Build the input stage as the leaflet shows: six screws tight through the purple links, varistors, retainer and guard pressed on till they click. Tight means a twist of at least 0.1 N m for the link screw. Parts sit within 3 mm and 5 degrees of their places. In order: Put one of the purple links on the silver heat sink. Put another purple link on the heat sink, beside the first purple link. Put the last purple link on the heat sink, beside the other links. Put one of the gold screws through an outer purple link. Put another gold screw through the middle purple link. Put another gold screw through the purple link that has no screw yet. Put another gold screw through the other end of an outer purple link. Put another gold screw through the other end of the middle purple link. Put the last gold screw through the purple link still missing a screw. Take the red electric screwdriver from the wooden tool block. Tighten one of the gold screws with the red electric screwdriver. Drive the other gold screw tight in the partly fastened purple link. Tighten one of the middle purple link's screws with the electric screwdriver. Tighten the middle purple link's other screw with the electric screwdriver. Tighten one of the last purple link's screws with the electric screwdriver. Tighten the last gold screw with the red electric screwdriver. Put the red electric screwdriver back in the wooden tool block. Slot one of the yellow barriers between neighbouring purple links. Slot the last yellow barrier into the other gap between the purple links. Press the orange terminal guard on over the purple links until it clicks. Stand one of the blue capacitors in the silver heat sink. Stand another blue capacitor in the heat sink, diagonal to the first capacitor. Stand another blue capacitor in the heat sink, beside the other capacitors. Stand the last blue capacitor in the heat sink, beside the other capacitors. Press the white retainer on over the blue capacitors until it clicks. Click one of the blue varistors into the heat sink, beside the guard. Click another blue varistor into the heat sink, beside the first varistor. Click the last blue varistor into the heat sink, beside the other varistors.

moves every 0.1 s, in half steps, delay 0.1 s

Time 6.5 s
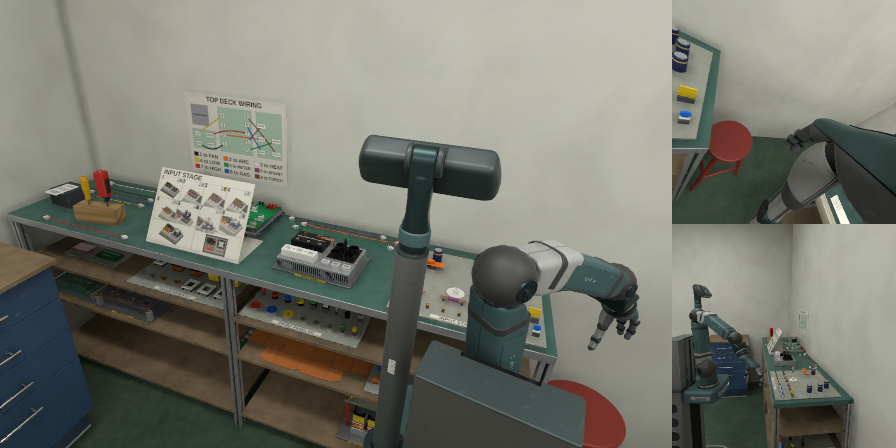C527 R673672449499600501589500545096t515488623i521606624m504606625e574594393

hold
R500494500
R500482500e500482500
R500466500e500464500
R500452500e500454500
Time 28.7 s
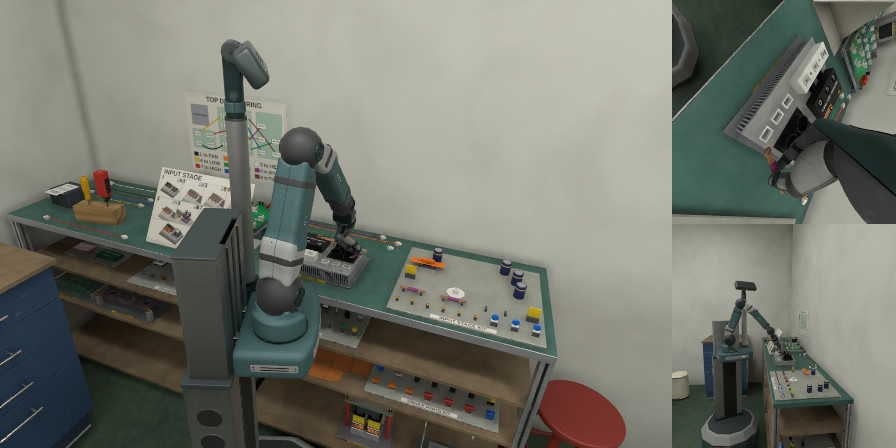C527 R523687568567574508439548562001t515536625i516557626m507545562e484574487

R385504548494462499500
R388508557494464497500
R395512562494464497500
R406518560496470497500
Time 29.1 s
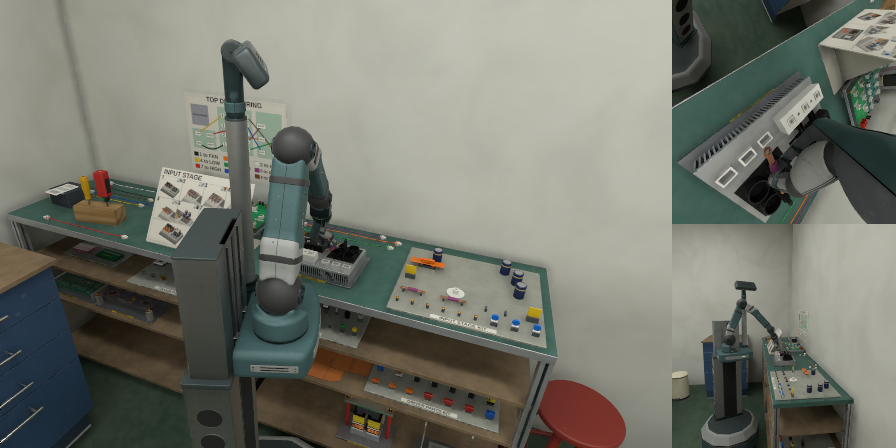C527 R502689578564573522426552543001t515536625i516557626m507545562e480576493

R422524551496476497500
R448530531498484500500
R475532516
R491522504
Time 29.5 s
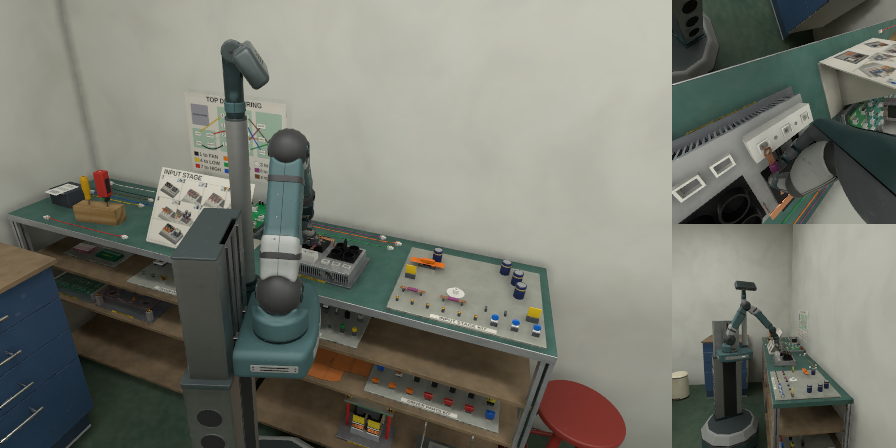C527 R489694587562573529421554530001t515536625i516557626m507545562e477580501

hold
hold
hold
hold
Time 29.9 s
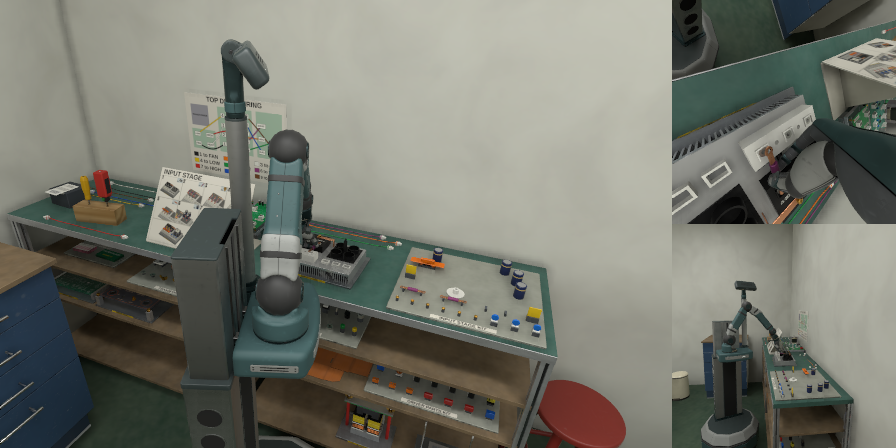C527 R489696587561573530421554530001t515535625i516557626m507545562e477580502

hold
hold
R502500498500498498500
R504500499500496498500
R506500499500494498500
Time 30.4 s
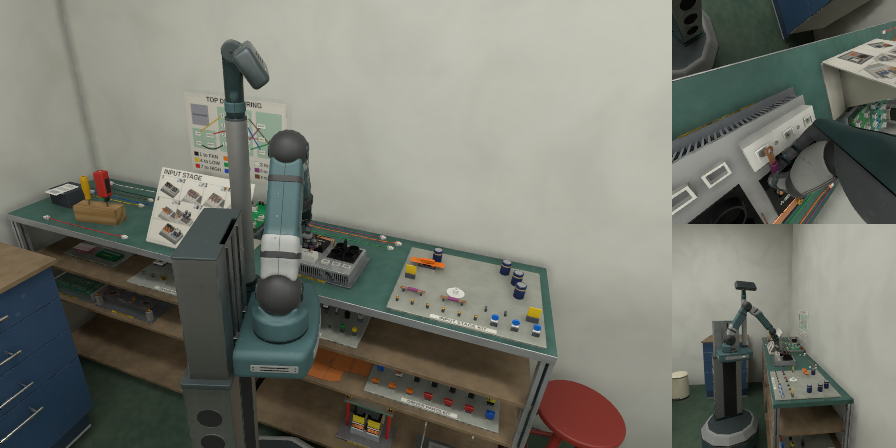C527 R489696587561573530421554529001t515535625i516557626m507545562e477580502

R506500499500494498500
hold
hold
R500500498500500500500
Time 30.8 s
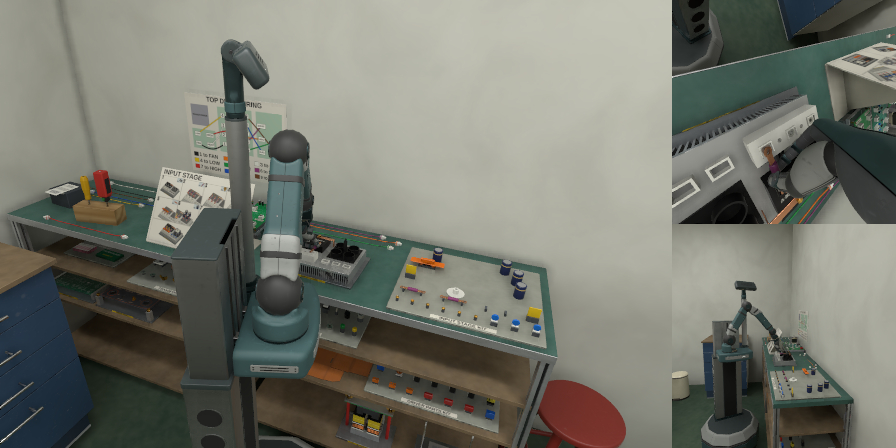C527 R490696587562572532421555527001t515535625i516557626m507545562e477580502

hold
hold
R500498500
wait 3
R502500500500502500500
R502500502500504502500
R502502502500506502500
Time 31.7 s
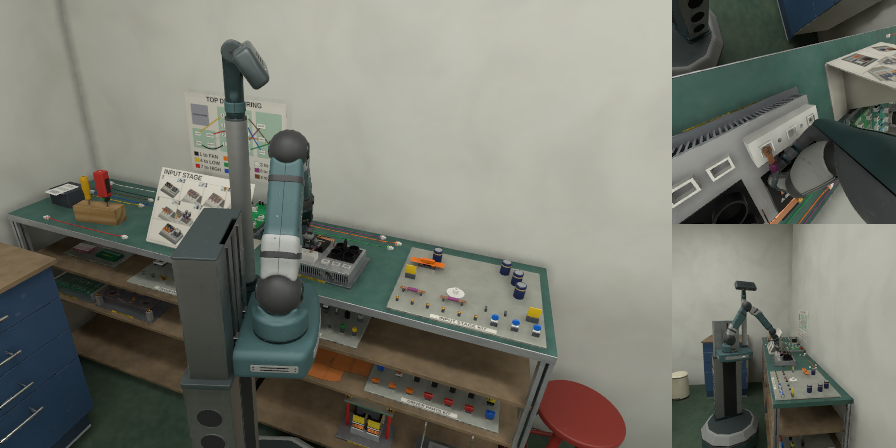C527 R490696587562572531421555528001t515535625i516557626m507545562e477580502

R500504500500504502500
R500504500
R498504502
R496504501
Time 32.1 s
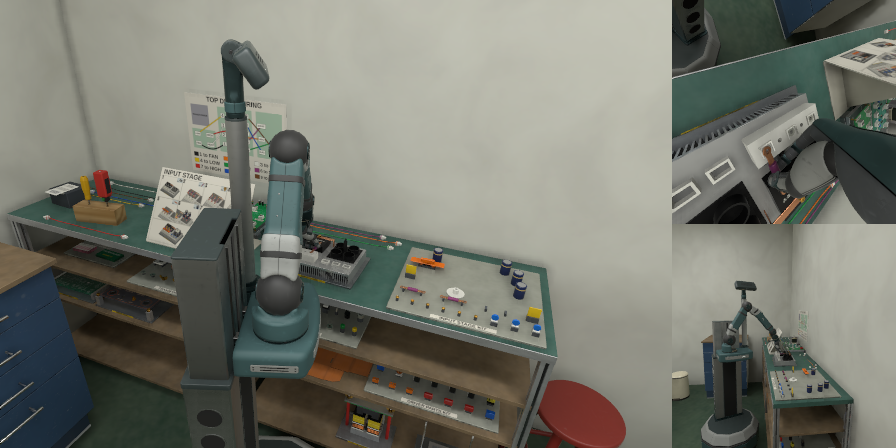C527 R490696588562573530421554530001t515535625i516557626m507545562e477580502

R496502501
hold
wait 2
Rt500505499i500496499
Rt501500500i500499500
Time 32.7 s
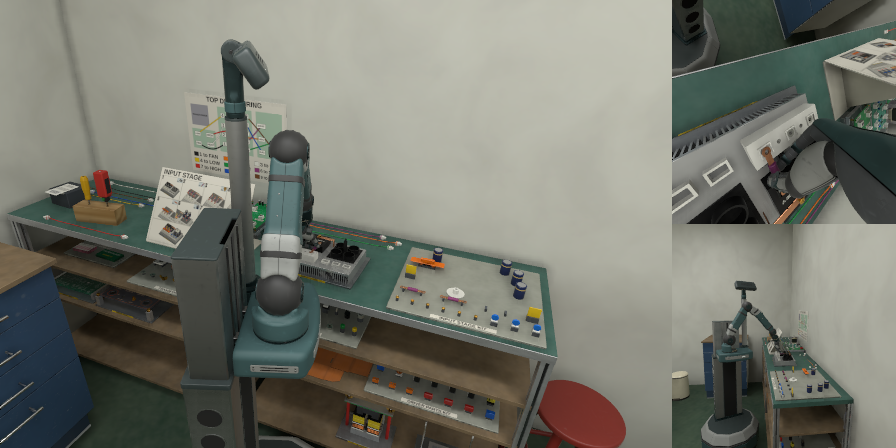C527 R490697588562573530421554530001t516535625i516556625m507545562e477581502

Rt500498500i500502500
Rt500496500i500504500
Rt499496499i499506499m500500502
Rt499497499m500497504
